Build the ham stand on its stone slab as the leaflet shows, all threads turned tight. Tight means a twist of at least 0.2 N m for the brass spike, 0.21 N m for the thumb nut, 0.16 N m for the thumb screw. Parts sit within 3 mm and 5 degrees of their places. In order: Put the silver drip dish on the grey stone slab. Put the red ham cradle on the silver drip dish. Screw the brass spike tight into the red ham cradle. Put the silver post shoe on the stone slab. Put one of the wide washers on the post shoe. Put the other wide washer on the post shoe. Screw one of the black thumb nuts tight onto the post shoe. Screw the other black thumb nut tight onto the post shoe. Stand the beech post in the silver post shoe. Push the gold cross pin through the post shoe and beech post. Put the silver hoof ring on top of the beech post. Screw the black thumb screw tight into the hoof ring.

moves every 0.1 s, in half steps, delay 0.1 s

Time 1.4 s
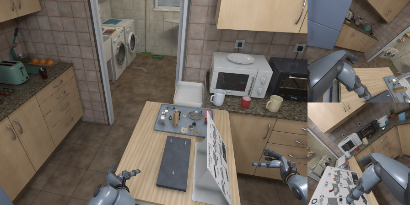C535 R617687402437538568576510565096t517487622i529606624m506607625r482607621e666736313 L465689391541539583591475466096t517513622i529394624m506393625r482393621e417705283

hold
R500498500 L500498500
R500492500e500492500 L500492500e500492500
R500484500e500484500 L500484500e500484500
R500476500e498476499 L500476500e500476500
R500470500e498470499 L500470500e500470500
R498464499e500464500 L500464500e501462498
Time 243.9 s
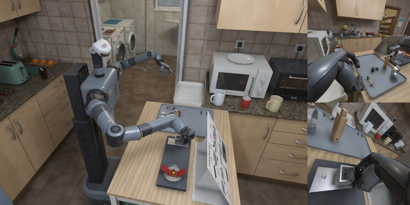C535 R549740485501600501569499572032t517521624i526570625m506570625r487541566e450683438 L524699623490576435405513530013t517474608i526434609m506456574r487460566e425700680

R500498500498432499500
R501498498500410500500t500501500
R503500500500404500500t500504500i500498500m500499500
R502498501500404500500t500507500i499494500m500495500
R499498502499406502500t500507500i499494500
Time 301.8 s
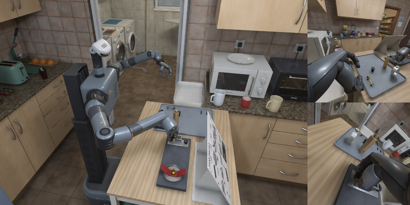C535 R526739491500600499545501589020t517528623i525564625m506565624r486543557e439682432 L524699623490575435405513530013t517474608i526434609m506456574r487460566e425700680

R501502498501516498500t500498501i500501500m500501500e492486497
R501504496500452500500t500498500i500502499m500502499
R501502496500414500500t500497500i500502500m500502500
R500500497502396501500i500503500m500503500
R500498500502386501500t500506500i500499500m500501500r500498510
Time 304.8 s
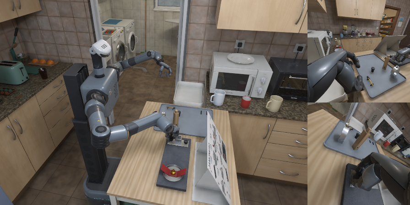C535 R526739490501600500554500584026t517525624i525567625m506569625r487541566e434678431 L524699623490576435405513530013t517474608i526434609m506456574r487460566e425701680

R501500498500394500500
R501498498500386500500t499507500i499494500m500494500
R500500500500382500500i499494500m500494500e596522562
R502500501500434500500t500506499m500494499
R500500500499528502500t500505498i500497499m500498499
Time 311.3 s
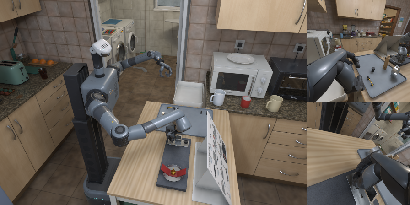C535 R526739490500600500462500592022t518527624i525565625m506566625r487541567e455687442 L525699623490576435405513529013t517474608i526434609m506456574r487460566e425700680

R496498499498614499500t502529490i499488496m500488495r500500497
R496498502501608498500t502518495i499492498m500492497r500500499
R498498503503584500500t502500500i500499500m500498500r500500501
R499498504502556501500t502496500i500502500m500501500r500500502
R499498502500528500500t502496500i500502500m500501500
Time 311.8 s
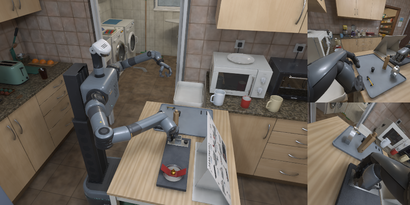C535 R526739490501600500546500589021t516529624i525565625m506567625r487541566e437681432 L524699623490576435405513530013t517474608i526434609m506456574r487460566e425700680

Rt501497500i500503500m500502500
Rt501497500i500503500m500503500
hold
R500502500500484500500i500502500
R500502500500448500500t500499500
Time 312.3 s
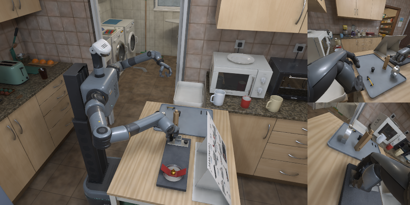C535 R526739490501600500551500586029t518524624i526569624m506570625r487541567e435679431 L524699623490576435405513530013t517474608i526434609m506456574r487460566e425700680

R501500498500418500500t499500500e558524526
R501500498500406500500
R503500500500402500500t499505500i500496500m500495500
R502500501499402502500m500494500
R500498500499436502500t500505500i500495500m500494500
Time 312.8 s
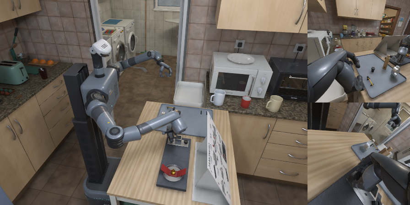C535 R526740490501600500477500597026t517526624i525568625m506568625r487541567e449686438 L524699623490576435405513530013t517474608i526434609m506456574r487460566e425700680

R500498500499518502500t500499500i500498500m500498499e487494491
R497498500497586500500t500510497i500496499m500495498r500500499
R496500499498612499500t501524492i499491497m500490495r500500497e416466446
R497500500501612498500t502515496i500494498m500493497r500500498
R499500502501602498500t502500500i500500501m500499500r500500501
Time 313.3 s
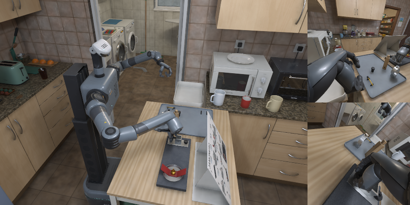C535 R526740490500600499520501598019t516530623i525564624m506566625r487541565e445684435 L524699622490576435405513530013t517474608i526434609m506456574r487460566e425700680

R502500501500592500500t502495501i500502500m500501500
R500500500502542501500t501495501i500502500m500501500
R498500499501474498500t500496501i500503500m500502500
R500500497501428498500t500496500i500503500m500502500
R500500500500404500500t500498500m500502500
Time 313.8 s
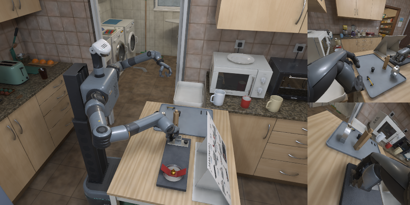C535 R526739490501600499549500587028t517524624i525568625m506569625r487541566e435679431 L524699623490576435405513530013t517474608i526434609m506456574r487460566e425700680

R500498500500390500500t500505499i500498500m500499499
R500498500500382500500t500507499i500496500e592526554
R503500500500392500500t500506500i500496500m500499500
R502500501499470502500t500504500i500496500
R499500502499560502500t500506498i500497499m500497499
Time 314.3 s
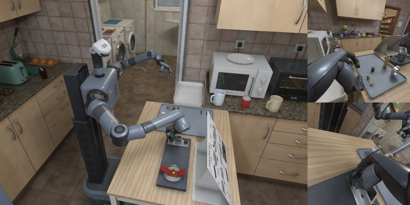C535 R526740490501600501459500591023t518527624i525565625m506568625r487541566e455686442 L525699623490576435405513530013t517474608i526434609m506456574r487460566e425700680

R496500499497606500500t501520493i499492497m500491496r500500498e420472447
R496500499500616500500t502522493i499491497m500490496
R499500502500606500500t502506499i500496499m500498499r500500499
R500500503500594500500t502496501i500500501m500502501r500500501
R500500503501568498500t502495501i500501500m500503501
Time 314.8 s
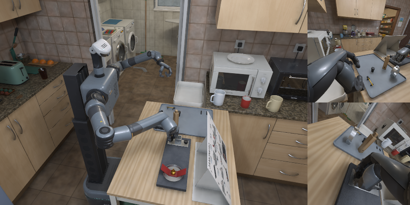C535 R526740490500600499548501588020t516529623i525565624m506567624r487541565e438680432 L524699623490576435405513530013t517474608i526434609m506456574r487460566e425700680

R498500499501502498500t501496501i500502500m500504501
R500500497498442499500t500497500i500503500m500504500r500500501e531524512
R501500498500410500500
R501500498502394501500t500498500i500501500m500501500
R503498500502386501500t500506500i500495500m500495500
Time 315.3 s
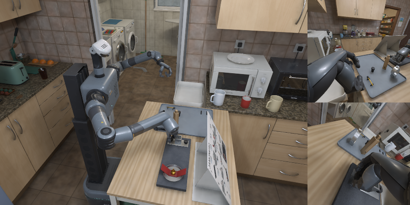C535 R526740490500600500521500598030t517524624i525568625m506572624r487541566e440682433 L524699623490576435405513530013t517474608i526434609m506456574r487460566e425701680

R502498501500382500500t500506500m500495500
R499498502500434500500t500506500m500495500
R500500500499526502500t499500500i500499500m500495500
R497500500497592500500t499502499i500498499m500501500
R496500499498616499500t501514496i499492498m500496498r500500499e411466446
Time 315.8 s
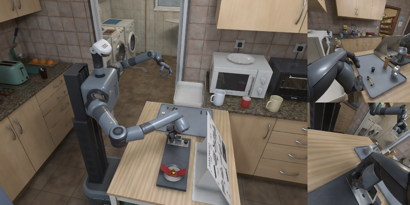C535 R526740490500600500482500598022t517526624i525565625m506566625r487541566e453688440 L525699623490575435405513530013t517474608i526434609m506456574r487460566e425700680

R500500500500612500500t501507499i500496499m500497499
R502500501500598500500t501498501i500501501m500498500r500500501
R502500501501586498500t501496501i500502500m500499500r500500501
R501500498501530498500t501496500i500503500m500501500
R500500497501460498500t500497500i500503500m500502500
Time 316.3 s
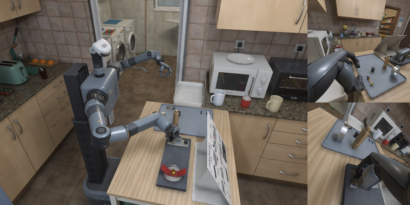C535 R526739491500600500564500577024t517526624i525565625m506567625r487541567e434679431 L524699623490575435405513530013t517474608i526434609m506456574r487460566e425700680

R501500498500420500500t500497500i500503500m500503500
R501500498500400500500t500497500i500503500m500503500
R500498500500388500500t500507499i500495499m500499499r500499500e586530545
R500498500500382500500t500509498i500495499m500496499
R502498501500404500500t501519495i499490497m500491497r500500498
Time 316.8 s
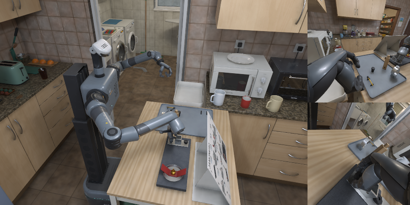C535 R526739490501600500487500599026t517526624i525566625m506570624r487540567e447686436 L524699623490576435405513530013t517474608i526434609m506456574r487460566e425700680

R500500500499488502500t500499500i500499500m500496500r500500501
R499500502499572502500t499501500m500500501r500500501e444484461
R497500500497612500500t500515496i499493498m500495498r500500499
R497500500500612500500t501515496i499493498
R499500502501592498500t502503499i500498499m500498499r500500499
